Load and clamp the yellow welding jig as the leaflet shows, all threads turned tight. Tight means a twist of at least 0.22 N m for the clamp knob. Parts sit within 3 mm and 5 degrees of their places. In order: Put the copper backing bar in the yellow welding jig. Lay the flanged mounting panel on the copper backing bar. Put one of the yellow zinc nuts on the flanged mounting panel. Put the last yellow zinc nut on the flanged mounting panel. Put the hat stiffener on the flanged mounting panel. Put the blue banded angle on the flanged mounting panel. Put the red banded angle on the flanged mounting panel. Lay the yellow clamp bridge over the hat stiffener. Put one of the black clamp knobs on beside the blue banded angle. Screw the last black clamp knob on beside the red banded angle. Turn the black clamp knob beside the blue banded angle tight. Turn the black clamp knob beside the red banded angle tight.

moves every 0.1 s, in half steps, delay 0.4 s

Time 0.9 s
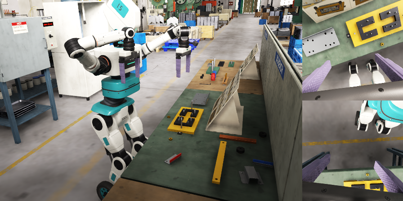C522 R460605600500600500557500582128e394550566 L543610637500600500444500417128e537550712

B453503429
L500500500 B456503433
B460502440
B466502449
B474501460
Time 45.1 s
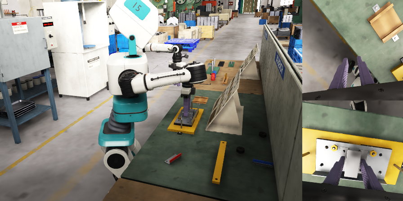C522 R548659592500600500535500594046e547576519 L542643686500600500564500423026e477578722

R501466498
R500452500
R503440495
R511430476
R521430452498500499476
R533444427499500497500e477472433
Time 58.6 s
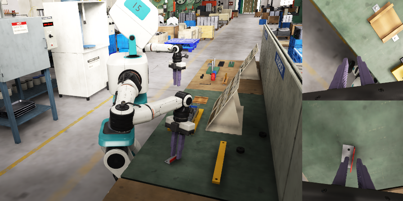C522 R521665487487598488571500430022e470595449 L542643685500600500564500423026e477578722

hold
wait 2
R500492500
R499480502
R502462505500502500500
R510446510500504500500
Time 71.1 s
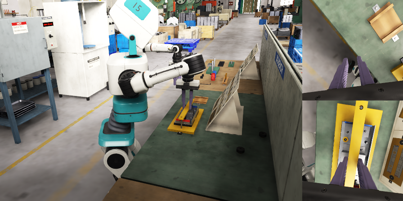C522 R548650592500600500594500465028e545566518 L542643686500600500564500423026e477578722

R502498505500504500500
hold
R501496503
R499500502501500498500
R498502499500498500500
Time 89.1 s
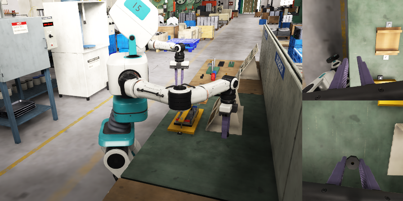C522 R579653519501600500533500595036e523586469 L546640673500600500600500493026e487570718

R419484575500422500500 L515500451499414497500e533472472
R419486575500422500500 L515500451500414500500e533468468
R423488572501422503500 L515502451500414500500e534472466
R431494565501428503500 L517502452500414500500e534474466
R441500555501436503500 L515502451498416499500e533476463
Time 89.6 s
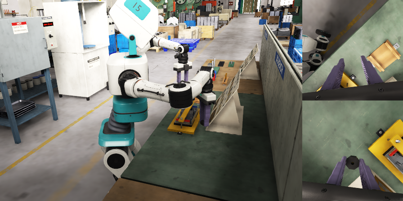C522 R558647539500600499460501591036e526584472 L550640659500600500572500569048e498562710

R456506540501452503500 L515502451498416499500e530476461
R472510526502470501500 L517502452501414498500
R487508511502486501500 L515502451500414500500
L515502451498414499500
R499500502 L514502453500414500500
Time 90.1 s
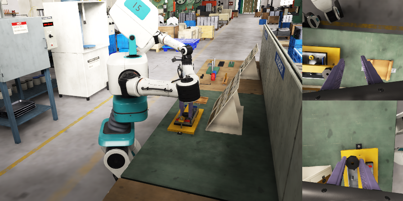C522 R539645557500600499411501546036e535582483 L554640646499600500498500600048e508554700

L515502456500416500500e527492462
L514502462500422500500e521496468
L511502467498430499500
L508502472498448499500
L506502480500464500500
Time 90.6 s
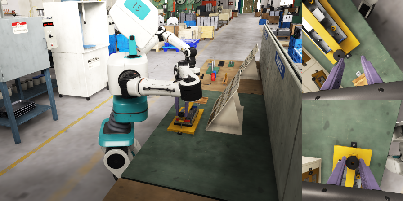C522 R536646559500600500407500537036e536583484 L558641632499600501425499566048e516550687

L503500490500482500500
hold
L500500500
L500500500500500500500
hold
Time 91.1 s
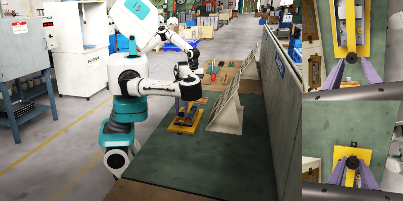C522 R536646559500600500407500537036e536583484 L561642625499600500402499520048e518548681

R500500500500502500500
R500504500500516500500
R498508499500530500500
R498508499500536500500
R500506500500538500500e499496497
R500506500500538500500
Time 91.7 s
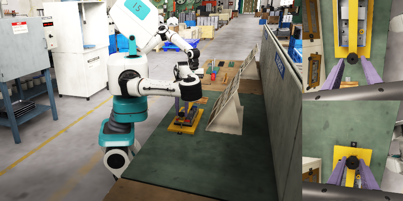C522 R536647559500600500409500542036e536583484 L561641625500600500402500520048e518548681

R501504498500538500500
R501504498500538500500
R500504500500536500500
R500502500500536500500
R500502500500536500500
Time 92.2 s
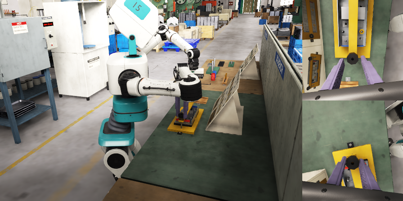C522 R536648559500600500430500571036e536583484 L561641625500600500402500520048e518547681

R500502500500522500500
hold
hold
L500514500
L500528500
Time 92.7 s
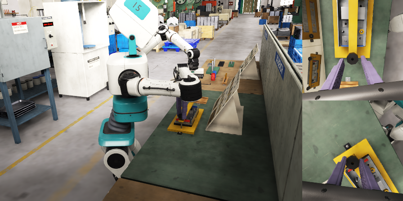C522 R536649559500600500455500590036e536583484 L561641625500600500402500520048e518547681

L500534500500502500500
L500530500
L500518500
L500508500500500500460
L500502500500500500460
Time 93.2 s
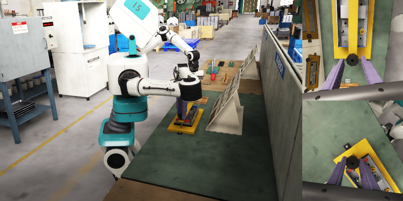C522 R536649559500600500456500590036e536583484 L561645625500600500402500520048e519548681

L500500500500500500460
hold
L500500500500500500460
L500500500500500500490
R500502500500506500500 L500500500500508500490
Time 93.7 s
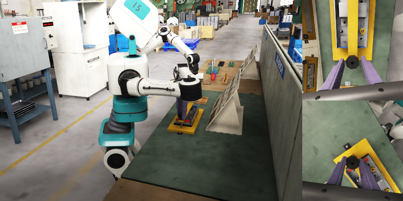C522 R536649559500600500456500590036e536583484 L561649625500600500402500521048e521550680

R500502500500542500500e499492502 L500500500500548500490
R500502500500582500500 L500500500500592500500
R500502500500600500500 L500500500500610500500
R500502500500602500500 L498500499500612500500
R500502500500602500500e498490499 L498500499498614499500e502516513
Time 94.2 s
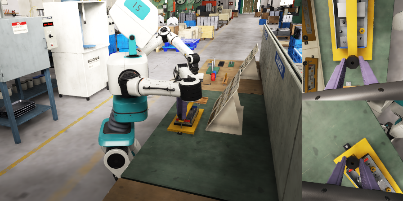C522 R536649559500600500469500595036e536582484 L561649625500600500407500536036e521552681

R500502500500604500500 L498500499498614499500
R500502500500604500500 L498500499500614500500
R500502500500602500500e498490499 L498500499500614500500
R500502500500602500500 L497500501500614500500
R500502500500602500500 L499500502500614500500
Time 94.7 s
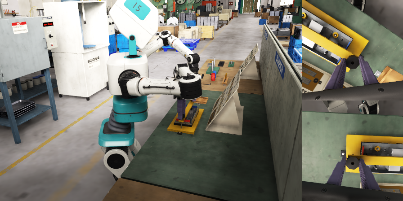C522 R536649559500600500561500579036e535580484 L561649625500600500488500599036e523558685

R500502500500604500500 L499500502500614500500e502516510
R500502500500604500500 L499500502500614500500
R500502500500602500500 L499500502500614500500
R500502500500602500500e496490498 L499500502500614500500e501514507
R500502500500602500500 L499500502500614500500
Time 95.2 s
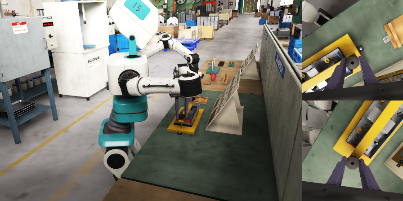C522 R536649559500600500600500492036e535578484 L561649625500600500583500556036e524564687

R500502500500602500500 L499500502500614500500
R500502500500604500500e497490496 L499500502500614500500
R500502500500604500500 L501500503500614500500
R500502500500602500500 L502500501500614500500e501508503
R500502500500602500500 L502500501500612500500
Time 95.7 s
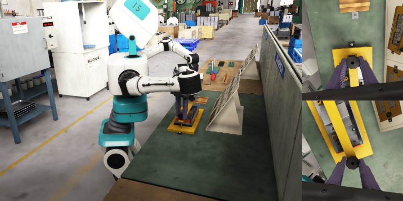C522 R536649559500600500548500412036e535576484 L561649625500600500587500451036e524569689

R500502500500602500500 L502500501500612500500
R500502500500602500500e497486501 L502500501500614500500
R500502500500604500500 L502500501500614500500
R500502500500596500510 L500500500500606500510e502508501
R500502500500560500500 L500500500500568500500
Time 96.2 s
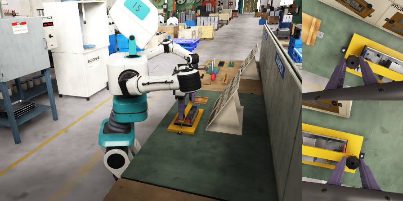C522 R536649559500600500453500412036e534574484 L561649625500600500497500400036e525572690

R500502500500524500500 L500500500500526500500
hold
hold
hold
R500500500
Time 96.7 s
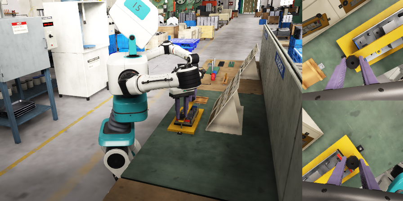C522 R536649559500600500408500461038e534571485 L561649625500600500430500429047e525574691

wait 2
R500500500500452500500 L501500498500454500500
R500500500500406500500 L501500498500406500500e499490497
R501500498500392500500 L500500500500392500500
R501500498501392498500e499506497 L499500502500392500500e496486498
R500500500501390498500 L500500500500390500500
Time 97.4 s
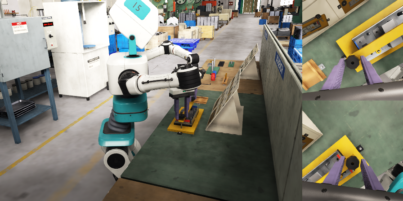C522 R536649559500600500415500447046e534572484 L561649625500600500441500420046e525574691

R500500500500390500500 L500498500500390500500
R500500500500390500500 L500500500500390500500e497486496
R500500500500390500500 L500500500500390500500
R500500500500390500500e502506501 L500500500500390500500
R501500503500392500500 L500500500498390499500
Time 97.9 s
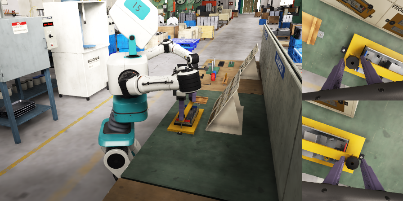C522 R536649559500600500493500400046e534574484 L561649625500600500531500405046e525571690

R499500502500392500500 L500500500498392499500e497486496
R498500499500390500500 L500500500499392502500
R501500498500390500500 L500500500499390502500
R500500500500390500500e500504500 L500500500500390500500e497480494
R500500500500390500500 L500500500500390500500
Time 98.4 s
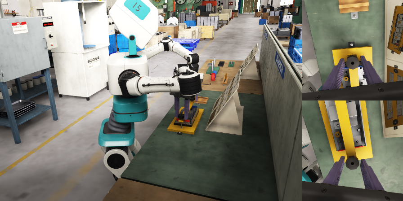C522 R536649559500600500589500453046e535577484 L561649625501600500600499490046e524567689

R500500500500390500500 L500500500500390500500
R500500500500392500500 L500500500500392500500
R500500500500392500500e500504500 L500500500500392500500e497476489
R500502500500390500500 L500500500500390500500
R500500500500390500500 L500498500500390500500
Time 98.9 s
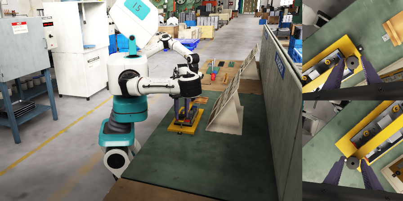C522 R536649559500600500584500555046e535580484 L561649625500600500557500582046e523563687

R500500500500390500500 L500500500502392501500
R500500500500390500500e500502500 L498500499502392501500
R500500500500392500500 L500500500500390500500e492474485
R500500500498392499500 L500500500500390500500
R500500500498390499500 L500500500500390500500
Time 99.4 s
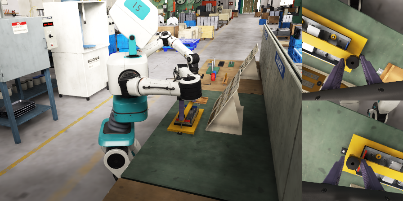C522 R536649559500600500504500600046e536582484 L561649625500600500466500594046e523558685

R500500500500398500460 L500500500500398500460
R500500500500438500460 L500500500500438500460
R500500500500480500460 L500500500500480500460
L499500502500498500460
R500500500500500500490 L500500500500500500490
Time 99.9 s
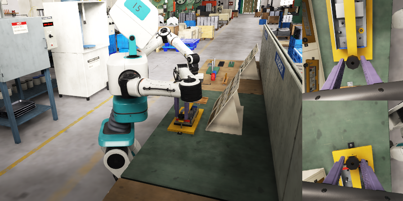C522 R536649559500600500415500553046e536584484 L561649625500600500402500517046e521552681

R500500500500500500490 L500500500500500500490
R500500500500508500490 L500500500500508500490
R500500500500546500500e499490502 L500500500500548500500
R500500500500588500500 L500500500500588500500
R500500500500606500500 L500500500500606500500e506520514
R500500500500610500500 L500500500500610500500
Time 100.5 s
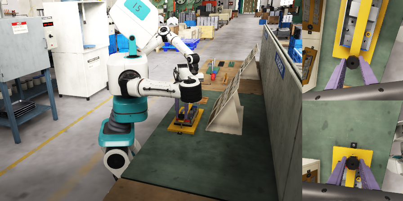C522 R536649559500600500408500538036e536585484 L561649625500600500400500500036e521550680

R500500500500610500500 L500500500500610500500
R500500500500608500500e498490499 L502500501500608500500
R501500498500608500500 L502500501500608500500
R501500498500610500500 L502500501500610500500e504516509
R501500498500610500500 L502500501500610500500
